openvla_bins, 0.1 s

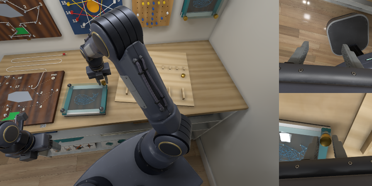R -204 -61 760, 0 53 85, 96 -24 15, 29. L -361 224 529, 0 53 85, 96 -23 14, 72. Base. Head -36 58. Camera 690, 0 -53 -85

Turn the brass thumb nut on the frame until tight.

128 127 128 128 108 93 68 128 128 128 128 128 128 168 128 128 128 128 128
